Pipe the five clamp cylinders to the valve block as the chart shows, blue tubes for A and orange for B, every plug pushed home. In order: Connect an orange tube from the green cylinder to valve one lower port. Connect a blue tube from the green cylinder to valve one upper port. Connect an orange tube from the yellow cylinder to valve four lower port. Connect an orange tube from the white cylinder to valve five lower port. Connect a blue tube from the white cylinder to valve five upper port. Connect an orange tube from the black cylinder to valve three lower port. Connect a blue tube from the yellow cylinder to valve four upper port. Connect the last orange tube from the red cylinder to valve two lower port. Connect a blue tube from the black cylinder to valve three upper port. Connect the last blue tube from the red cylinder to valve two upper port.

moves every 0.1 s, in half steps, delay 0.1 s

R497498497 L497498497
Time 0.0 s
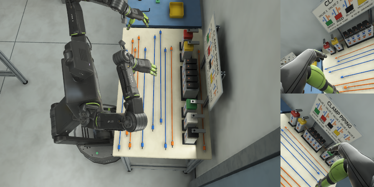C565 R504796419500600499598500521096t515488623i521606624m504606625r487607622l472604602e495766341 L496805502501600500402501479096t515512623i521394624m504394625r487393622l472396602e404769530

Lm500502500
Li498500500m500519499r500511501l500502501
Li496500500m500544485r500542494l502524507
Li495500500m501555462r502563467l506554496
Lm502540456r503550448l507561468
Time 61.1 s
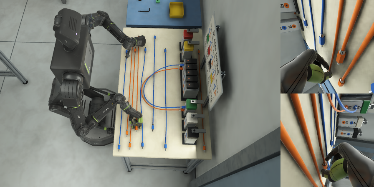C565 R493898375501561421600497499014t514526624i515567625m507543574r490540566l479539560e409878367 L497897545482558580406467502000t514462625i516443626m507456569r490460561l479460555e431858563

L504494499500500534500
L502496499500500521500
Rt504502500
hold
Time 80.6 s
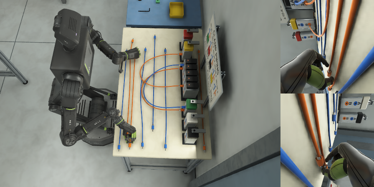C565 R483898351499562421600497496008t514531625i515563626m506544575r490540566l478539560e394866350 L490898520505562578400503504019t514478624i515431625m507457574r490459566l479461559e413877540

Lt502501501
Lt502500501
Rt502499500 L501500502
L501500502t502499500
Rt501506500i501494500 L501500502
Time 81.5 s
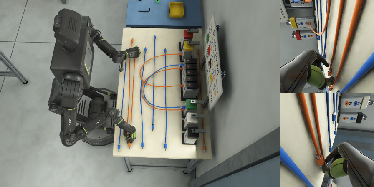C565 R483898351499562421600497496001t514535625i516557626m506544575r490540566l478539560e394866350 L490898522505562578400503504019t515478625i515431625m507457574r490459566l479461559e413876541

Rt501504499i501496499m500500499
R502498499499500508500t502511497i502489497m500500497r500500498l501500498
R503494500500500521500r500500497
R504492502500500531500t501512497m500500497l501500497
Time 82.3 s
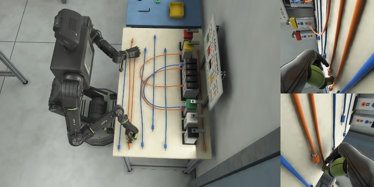C565 R483897351480559422596528497000t515536626i517554626m506544569r490540561l479539556e404868351 L490898522505562578400503504018t515476625i515431625m507457574r490459566l479461559e413876541

R506494500501502536500
R503496500501502528500m500500499
hold
hold
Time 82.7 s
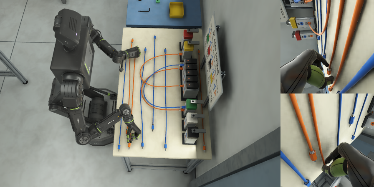C565 R483896351467553422587549497000t515536626i517554626m506544567r490541560l479540554e415870353 L490898522505562578400503504017t515475625i515431625m507457574r490459566l479461559e413876541

hold
L501500502500500497500t501494500i500504500
L503500500t500494500
L503500500500500497500t500494500i500505500
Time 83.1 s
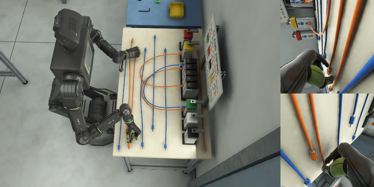C565 R483896351467554422587549497000t515536626i517554626m506544567r490541560l479540554e415870353 L490898522506562579400504504012t514472625i515433625m507457574r490459566l479461559e413876541

Lt501495500i500505500
Lt501495500i500505500
Ri501491497m500500499r500501499l500501499 Lt501495500i500505500
Lt501494500i501505500
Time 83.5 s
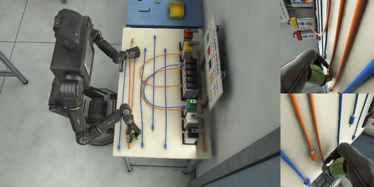C565 R483896351467554422587549496000t515536626i517554626m506544567r490541560l479540554e415870353 L491898522506561579400505504004t514467625i515438625m507457574r490459566l479461559e413876541

Lt500498500i500503500
Rt501507498i501497499m500500502r500500501l501499501 Lt501495498i501505498m500500499
R500500500t501498499i499508501m500499505r500500503l501499504 Lt501490496i501509496m500500497r500500497l500500497
R500502500500500497500t501492499i499513500m500500506r500500504l500500503 Lt501493498i501505498l501500497
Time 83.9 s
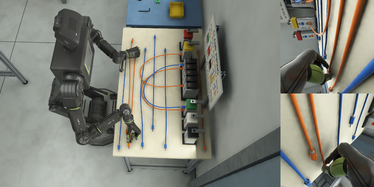C565 R483896351467554422587549496000t515535626i517554626m506544567r490542560l479540554e415870353 L491898522506561579400505504002t514465625i516440625m507457574r490459566l479461559e413876541

R498502501499500493500t500492498i498515499m500500506r499501503l500500503 Lm500500497r500500497
R496500501500500482500t500493499i499510498r500500502 Lm500500497r500500497l501500498
R496500501501498470500t500497500r500500502e459492485 Lm500500497l500500498
R495500497499500464500i499504499l500499501
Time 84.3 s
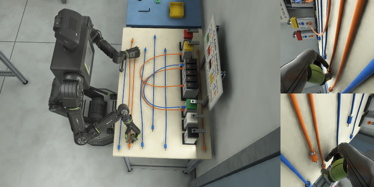C565 R483897351475558422593537497014t515526624i515566625m506544574r490542564l479540558e410869351 L491898522506561579400505504001t514465625i516440625m507456569r491460561l479461555e413876541

R495500491499500464500i500504500r500499501 Lt501495498m500500497r499499498l500499498
R494500487500500466500t500501500i500501500r500499501l500499501
R494502487498500467500i500499501
R495502488498498470500i500498501r500499501
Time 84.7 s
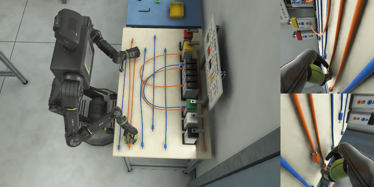C565 R483897349488561422599514496015t515527625i515569625m506544574r490541565l478539559e401867349 L491898522506562579400505504002t515465624i516440625m507456567r490459560l479460554e413876541

R495502491499498474500t500505500i500496500
R496502493500500482500t500505500i500494500
R499502496499500490500t500505500i500494500
Rt500505500i500495500
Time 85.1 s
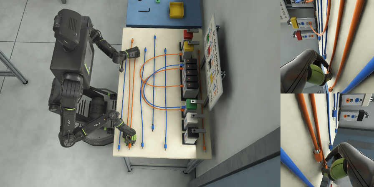C565 R483898347499562421600497496008t515531625i515564626m506544574r490540566l478539559e393864348 L491898522506561579400505504002t515465624i516440625m507456567r490459560l479460554e413876541

Rt500504500i501494500
R500500500t500505500i501494500
Rt500502499i500497499
Rt501506498i501494498m500500499r500500499
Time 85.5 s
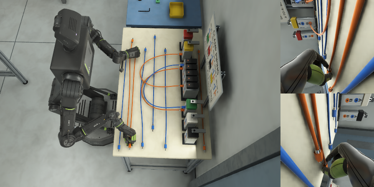C565 R483898347499562421600497497003t515534625i516560626m506544574r490540566l478539559e392864348 L491898522506561579400505504002t515465624i516440625m507456567r490459560l479460554e413876541

Rt502511496i502490496m500500497r500500497l501500497
Rt502512496i502489496
Rt502512496m500500497r500500497
R501498502t501509497i501492497m500500497r500500497l501501497 L500498500t501493498i501507498m500499500r500499499
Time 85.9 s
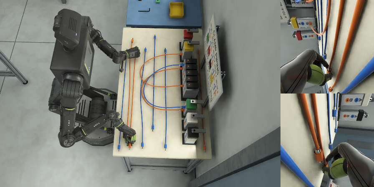C565 R483898346499562421600497497002t515535624i516559625m506544572r490540563l479539557e393864348 L491898522506561579400505504002t515465624i516440625m507456567r490459560l479460554e413876541

R501488502t501511497i501490497m500500497r500500497 L500490500500500503500t501489497i501511497m500499498r500499498l500499499
R501476502500502503500t501512497i501489497m500500497r500500497 L500476500500502506500l500499498
R504454502500500506500m500500497r500500497l500500498 L503456497501504507500m500500497r500499498
R510436502500494506500i502488496m500500497l500500498e523486478 L509440495501506507500i502511496m500500498r500499498e521504487
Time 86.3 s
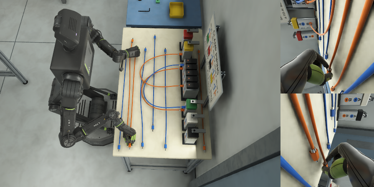C565 R483893347498562421600499496001t515535624i516559626m506544568r490540559l479540553e394864347 L491893521505562579400501506002t515465624i516441625m507455564r490458558l478459552e415876541

R523432502500486503500m500500497r500501498e524474466 L522436489501514504500e518506482
R533438501500476500500 L531438484501524502500
R541446502500470500500m500500497r500501499l500501499 L538446480500530500500
R545450501500466500500t502513495i502488495m500501498r499501499 L544450478500534500500
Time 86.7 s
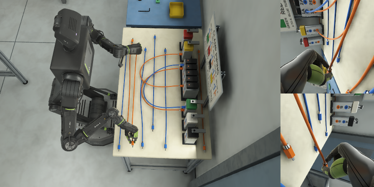C565 R489882347507562422600500510002t515535625i516559626m507544565r491541558l479540552e398859341 L496881518514561578402499518002t515465624i516441625m507455563r490457556l478459551e418877539

R548452504499464498500m500501498 L546454474500536500500t502487496i502511496l500499499
R548456507499462498500t502516494i503485494r499501499l500501499 L548458470500536500500
R549462508500462500500t501518494i503483494r500501499 L548462461502536499500t502485495i502514495
R552464511500464500500t501520492i503480492 L549466453500536497500t502482494i502517494
